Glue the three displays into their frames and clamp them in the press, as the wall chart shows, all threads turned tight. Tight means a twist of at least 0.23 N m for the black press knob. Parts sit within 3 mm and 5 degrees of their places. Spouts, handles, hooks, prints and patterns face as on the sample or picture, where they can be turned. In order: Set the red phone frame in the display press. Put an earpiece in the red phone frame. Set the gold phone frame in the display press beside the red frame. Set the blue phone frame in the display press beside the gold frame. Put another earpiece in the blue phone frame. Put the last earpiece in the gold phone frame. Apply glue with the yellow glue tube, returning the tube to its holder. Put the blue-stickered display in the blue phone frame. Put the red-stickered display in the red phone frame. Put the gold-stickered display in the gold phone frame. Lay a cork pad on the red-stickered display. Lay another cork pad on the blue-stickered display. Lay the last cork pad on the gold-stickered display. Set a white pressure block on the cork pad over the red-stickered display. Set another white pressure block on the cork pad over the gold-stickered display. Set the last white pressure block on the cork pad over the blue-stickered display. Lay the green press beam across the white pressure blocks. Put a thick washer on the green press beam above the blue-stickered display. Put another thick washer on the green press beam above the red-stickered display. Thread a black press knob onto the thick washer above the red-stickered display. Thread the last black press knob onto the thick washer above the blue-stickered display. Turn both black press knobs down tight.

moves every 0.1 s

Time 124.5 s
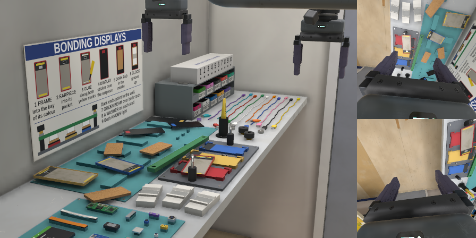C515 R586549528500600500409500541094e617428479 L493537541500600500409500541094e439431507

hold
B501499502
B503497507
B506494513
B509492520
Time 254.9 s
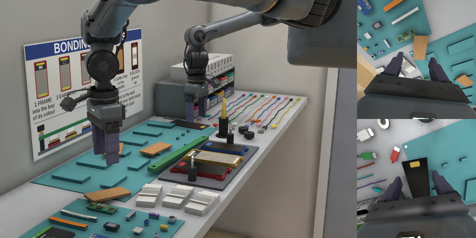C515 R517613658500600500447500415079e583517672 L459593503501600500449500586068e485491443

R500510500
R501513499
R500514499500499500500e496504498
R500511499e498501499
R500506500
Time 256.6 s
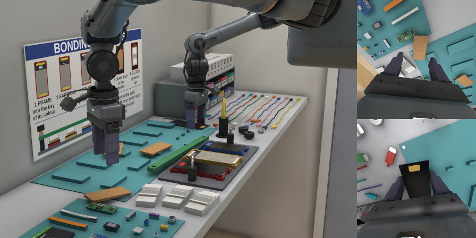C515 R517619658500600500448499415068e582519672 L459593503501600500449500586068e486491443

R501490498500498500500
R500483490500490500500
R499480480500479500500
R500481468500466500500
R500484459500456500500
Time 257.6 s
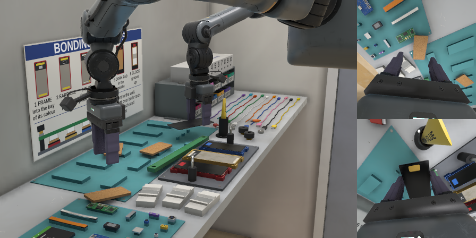C515 R518607626500600500560500420068e569509667 L459593503501600500449500586068e485491443

R500498453500450500500e472497482
R501499452500450500500e470498478
R501500452500449500500e469498475
R500501452499449500500e469498472
R501502453499450500500e470497470
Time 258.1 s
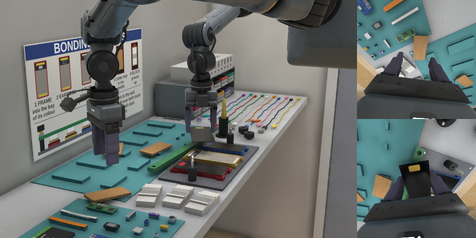C515 R518606599500600500600500506068e552508654 L459593503501600500449501586068e485491443

R501503453500450500500
R501505454500450500500
R500507459500456500500
R500509467500464500500
R501509478500476500500
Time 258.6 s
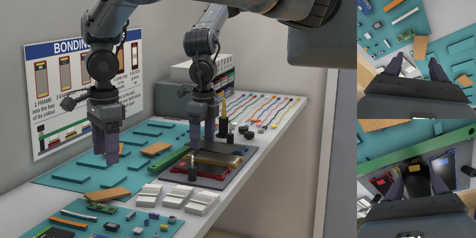C515 R518609573500600500552500586068e538508635 L459593503501600500449500586068e486491443

R500508488499487500500
R500505495499494500500
R500502499
hold
hold
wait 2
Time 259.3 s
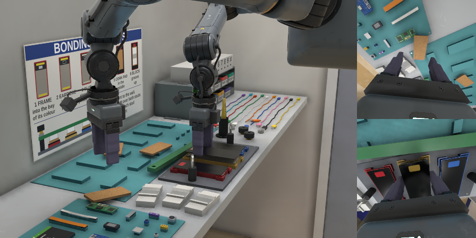C515 R519612570500600500541500591068e537509633 L459593503501600500449500586068e486491443

hold
R500501500501499500500
R499502499
R499504499
R500505500
R500505500
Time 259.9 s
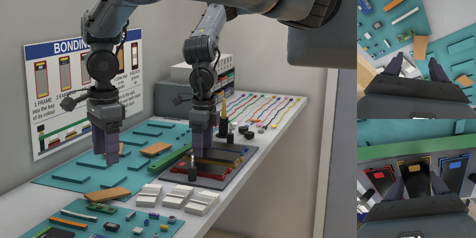C515 R518614569500600501540499592068e536510632 L459593503501600500449500586068e486491443

R500504500
hold
hold
hold
R500501500
hold
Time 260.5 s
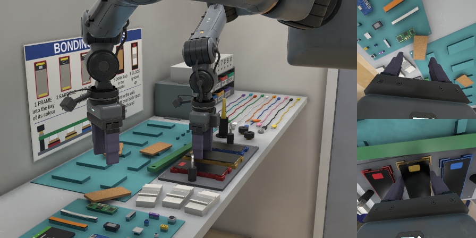C515 R518615569500600501540500592068e536511631 L459593503501600500449500586068e486491443

hold
hold
hold
R500500500500500500510
R500500500500500500506
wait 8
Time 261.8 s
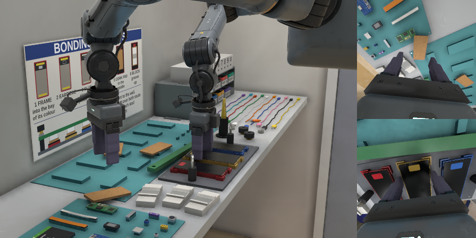C515 R518615569500600501540500592074e536511631 L459593503501600500449500586068e486491443

R500495500e499494499 L500505502499499500497
R501489502e500489502 L500511504498497501500
R504482510500503500500 L499521507497495502500
R508478519500507500500 L499529508497494502500e491519516
R512474530500511500500 L500530508497494502500
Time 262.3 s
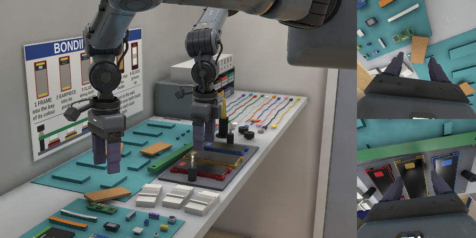C515 R520609572500600500543500590074e538506636 L459600505499600496445503583066e482496449

R516471537500514499500 L500527506497495502500
R517470540500515499500 L500518505498497501500
R517472542500516500500e533471535 L500511503
R518473543500516500500e536465531 L500505501499499501500
R519474544500516499500e542472532 L499502500
